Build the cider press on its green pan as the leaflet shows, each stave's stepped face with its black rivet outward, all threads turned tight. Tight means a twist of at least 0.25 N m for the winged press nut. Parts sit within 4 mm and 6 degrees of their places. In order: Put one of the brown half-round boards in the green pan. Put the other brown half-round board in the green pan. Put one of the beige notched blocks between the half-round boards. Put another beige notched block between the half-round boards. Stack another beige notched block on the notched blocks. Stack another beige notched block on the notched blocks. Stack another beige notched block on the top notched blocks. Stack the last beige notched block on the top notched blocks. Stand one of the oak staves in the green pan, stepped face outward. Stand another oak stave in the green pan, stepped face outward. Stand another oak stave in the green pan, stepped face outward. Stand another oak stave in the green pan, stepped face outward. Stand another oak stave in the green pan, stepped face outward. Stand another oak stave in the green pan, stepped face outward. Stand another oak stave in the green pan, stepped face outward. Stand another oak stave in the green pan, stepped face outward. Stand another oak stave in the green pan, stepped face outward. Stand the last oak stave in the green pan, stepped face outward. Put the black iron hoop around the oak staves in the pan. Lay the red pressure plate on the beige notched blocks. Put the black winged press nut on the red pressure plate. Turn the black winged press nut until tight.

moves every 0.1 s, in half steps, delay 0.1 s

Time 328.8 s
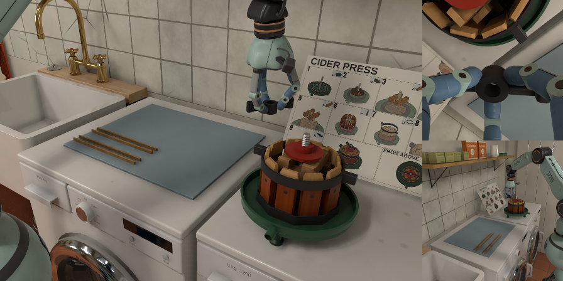C528 R532573430512599506404510527027t500479645i518511646m481511646e450484391

B499481500
B499486500
B500491500
hold
hold
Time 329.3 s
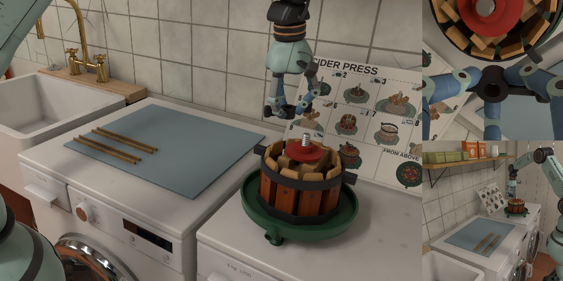C528 R540573424512599506404510527027t500479645i518511646m481511646e458484386

hold
Rm516494493
hold
hold
hold
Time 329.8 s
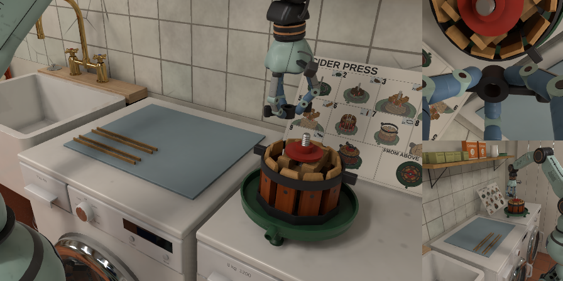C528 R539572425512599506404510527027t500479645i518511646m481511646e458484386

R501484496
R505474487
R513476468500498500500
R522486451498496500500
R527494440498496498500
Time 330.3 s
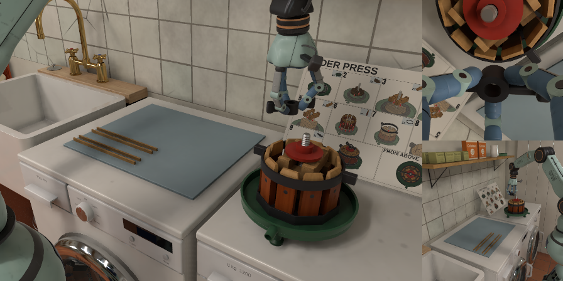C528 R541569421512599506404510526027t500480645i518511646m481511646e457483384

R526502442
R517512459500498500500
R509522477
R504516491
R500506498
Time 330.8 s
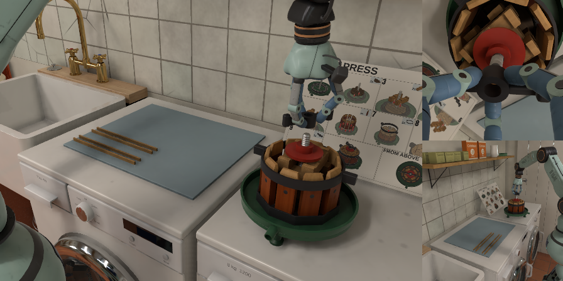C528 R546571409512599506403511524027t500480645i518511646m481511646e460484380

hold
hold
hold
R500502500500500502500
R500506500499500504500
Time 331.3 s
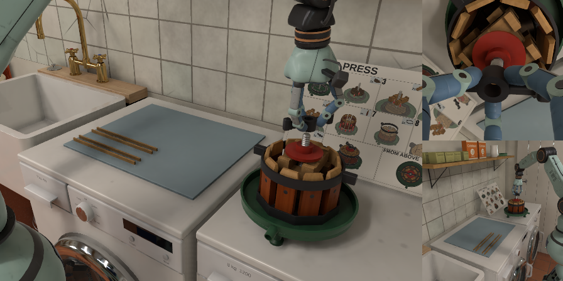C528 R546572409512599505403511524027t500480645i518511646m481511646e460484380

R502510500499500504500
R502510500
R500506500500500502500
R498502500
R500502500
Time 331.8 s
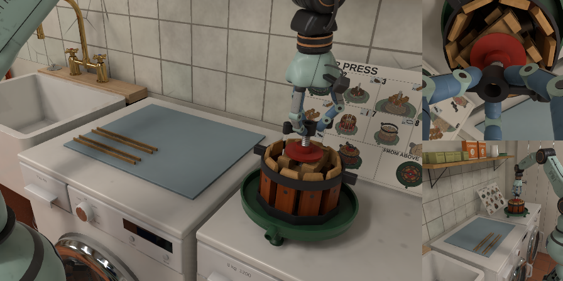C528 R546574409509599505403508523027t500480645i518511646m481511646e463486380

R500506500
R500506500
R500506500t500505498i486498494m515493492
R500504500
R500504500
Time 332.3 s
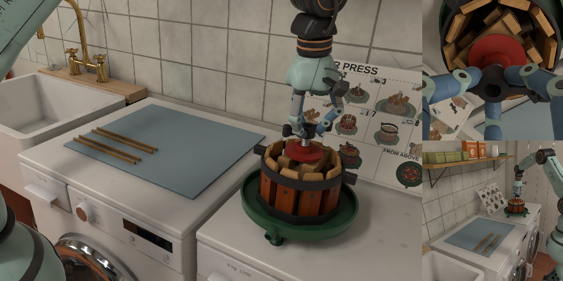C528 R547576409509599505403508523027t500480645i518511646m481511646e463486381

R498504500
R500502500
R500502500
hold
hold
R500502500500520500500
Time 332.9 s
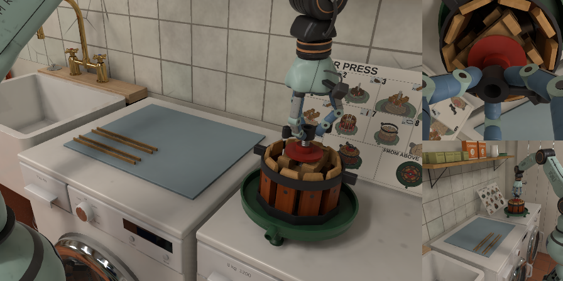C528 R547577409509599505403508523026t500480645i518511646m481511646e463486381

R500502500500542500500
R498502500500564500500
R498502502500584500500
R500502502500594500500
R500502502500600500500
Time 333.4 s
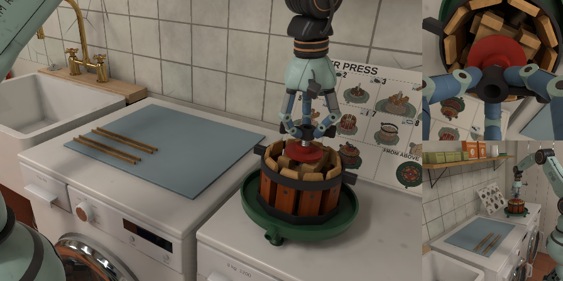C528 R546577409511599500430508571026t500480645i518511645m481511646e463486382

R500502502500600500500
R500502502500600500500
R500502500500594500500
R500502500500584500500
R502502500502566500500
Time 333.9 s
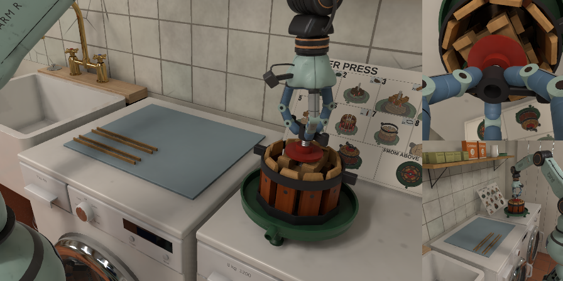C528 R546577409507599492513507599026t500480645i518511645m481511646e465489384

R500502500502544500500t499504498i487498495m515493493
R500500500500522500500
hold
Rt499504499
hold
Rt500495499i503502499m497502499
Rt500491502i505503501m494503502
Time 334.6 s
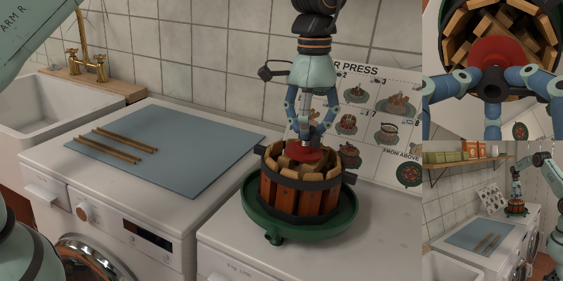C528 R546577409504599491540507591027t500480645i518511645m481511646e466491385

Rt500490502i507504502m493504502
Rt500490502i507504502m493504502
R500502500t500490502i507504502m493504502
Rt500490502i507504502m493504502
Rt500490501i507504501m493504501
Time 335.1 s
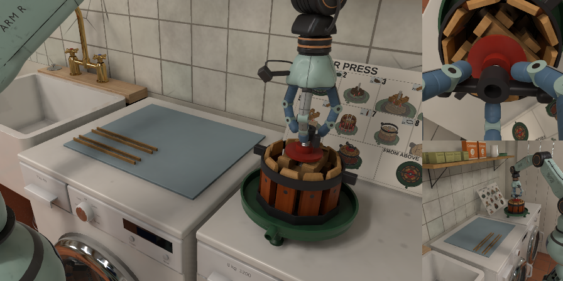C528 R546577409504599491540507591048t500467647i526515647m473516648e466491385

Rt500490501i507504501m493504501
Rt500490501i508504501m493504501
Rt500489500i508504501m493504501
Rt500489500i508504501m492504501
Rt500489499i508504500m492504500
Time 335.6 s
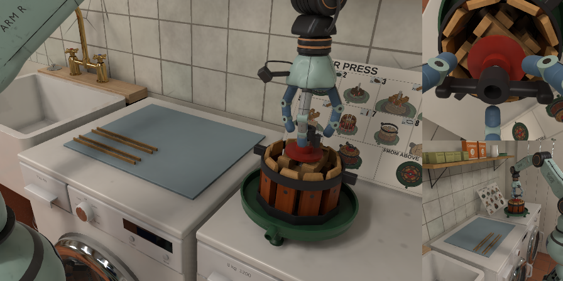C528 R546577409504599491540507591071t500453649i535521649m463521650e466491385

Rt500489499i508504500m493504500
Rt500489499i507504500m494503500
R494500499504500501500t500490498i507504499m495503499
R486498497507500504500t500492499i506504499m495503499
R482498496507500504500i506504499
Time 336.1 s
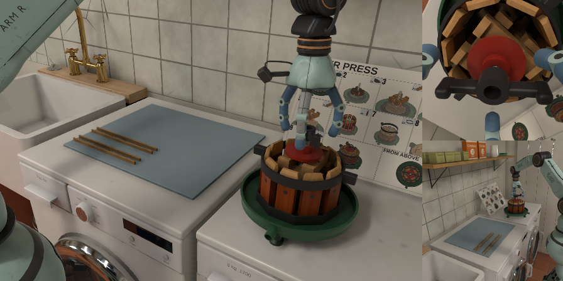C528 R546577409504600492540506592100t500435648i547527649m453527650e466490385

R482498496507500504500i506504499m495503499
R484498499507500504500i506503499m495503499
R482498496507500504500i505503499m496503499
R487498485t500501500i504502499m496503499
R492500472502498500500i503502499m496502499
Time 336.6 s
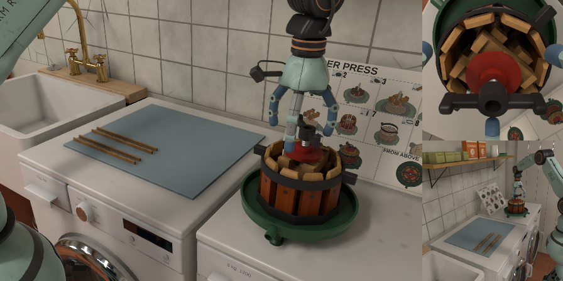C528 R541577408501600499540501592115t500430647i555532648m446531649e463487382

R486500460500496500500t500502500m496502498
R475500454500494500500
R457500459500494500500t500502500
R445498470500494500500
R438498493500494500500
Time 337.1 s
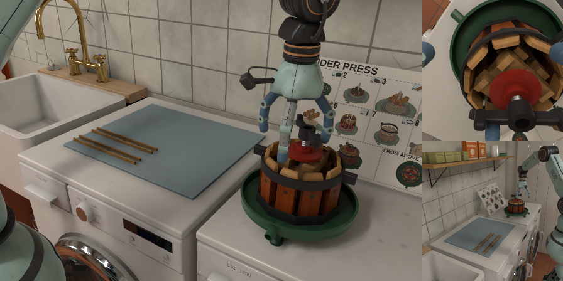C528 R534577398501600500536500593119t500432647i558534647m442533647e458481377

R437500518500492502500m502498501
R453502539500492502500m505496502
R473500554500494500500
R498502561500494500500m508498502
R521502557500492500500m507502501
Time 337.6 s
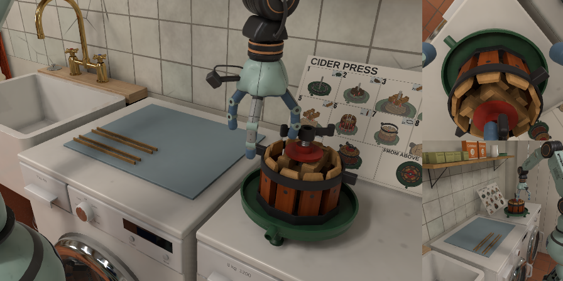C528 R521577404501600500530500595118t500433647i558534647m441531647e448475378

R544504546500492502500m504505499
R560502527500492502500m500507498
R565502501500492500500
R564504478500492498500m496509499
R552504456500490500500m495508499
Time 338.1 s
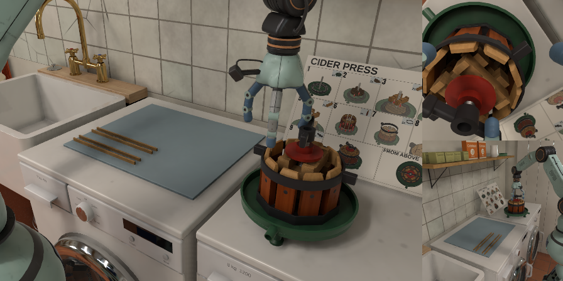C528 R533577413500600500524500597114t500433647i558534647m448530647e458483383

R535502440500490500500m493505499
R508500430500494500500m490499499
R484500431500494500500m491499499
R460500445500494500500m493497499
R444500466500494500500m498494500
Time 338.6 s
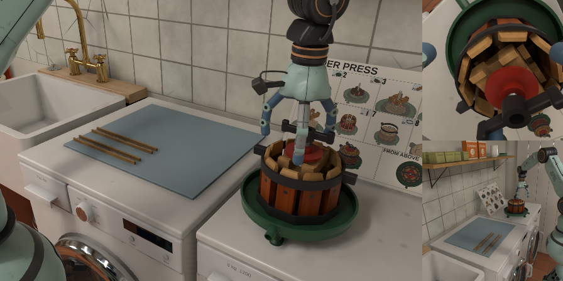C528 R538578398500600500516500599122t500433647i558534647m439539646e461483377

R438500491500494500500m502492501
R440500514500492500500m504492502
R452500537498492500500
R469502553498494502500
R496502560500494502500
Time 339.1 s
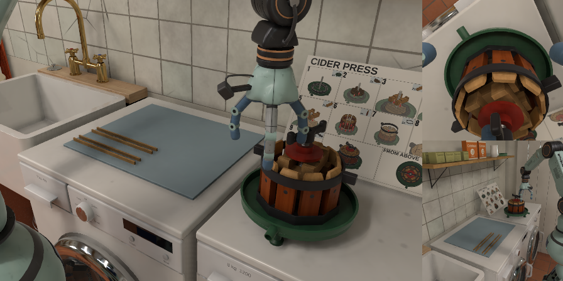C528 R523578397501600500509500600122t500433647i558534647m435531646e450475376

R520502561502492500500
R543502548500492500500
R559502531500492500500
R565504503502492500500
R566504479502492500500
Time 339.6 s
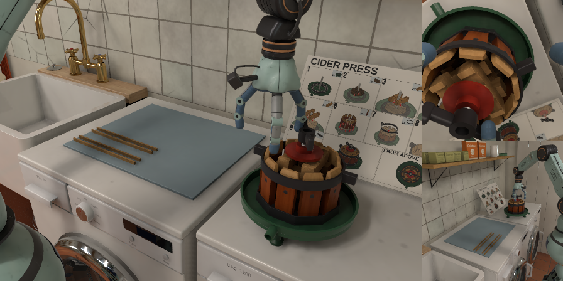C528 R530578411501600500503500600118t500433647i558534647m441529648e456481382

R554502456500492500500
R537502440500494500500
R510500433500494500500
R485500434500494498500
R462500445500494498500
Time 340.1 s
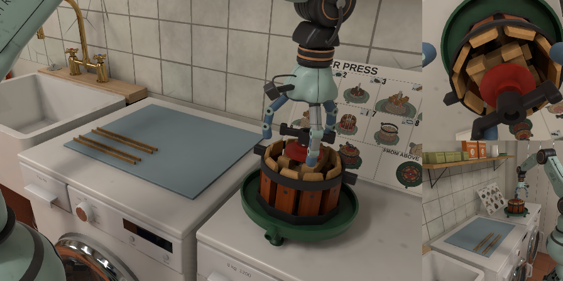C528 R542579398500600500496500600119t500433647i558534647m440531647e464486378

R445500462498494500500
R437500487498492502500m502497500
R438500512500492502500
R452500537500494500500
R467502552500494500500
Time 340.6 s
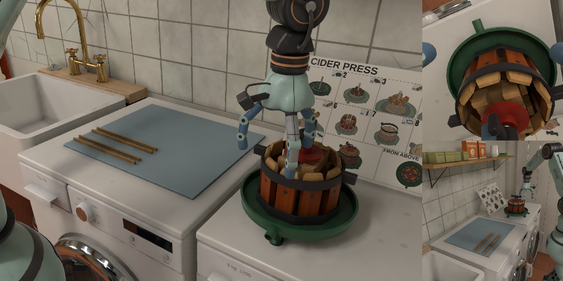C528 R529579391501600500490500599120t500433647i558534647m437530647e453477374

R493502562500492502500
R518502561500492502500
R541502549500492500500
R559502532500492500500
R566502505500492500500m498501500
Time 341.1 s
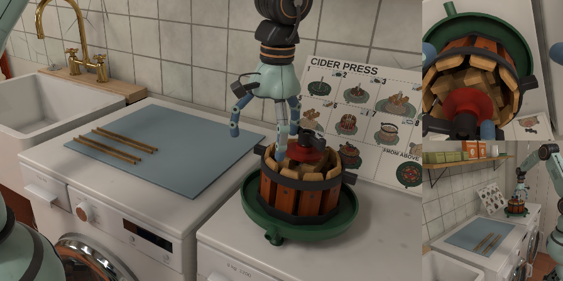C528 R528579406501600500483500599117t500433647i558534647m441527647e455480380

R567502481500492500500
R555502460502494500500
R540502443502494498500
R514502431500494498500
R488500430498494498500
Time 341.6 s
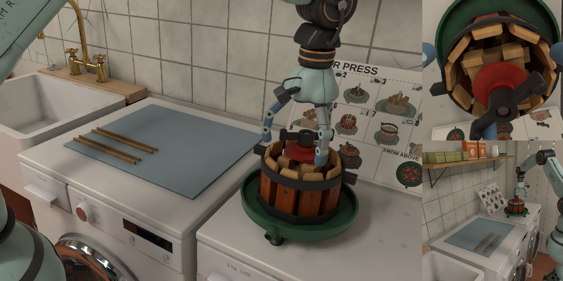C528 R543580402500600500477500597117t500433647i558534647m441529647e465487378

R465500444500494500500
R448500463500494500500m501497500
R439500488498492500500
R437500509498492500500m503497501
R450502535500494502500
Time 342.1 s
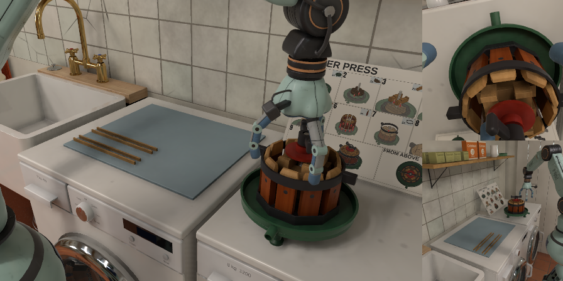C528 R534580388501600500469500595119t500433647i558534647m437528647e457479373

R467502552500494502500
R491502562500492502500m502500500
R514502562500492500500
R535502550500492500500
R546502536
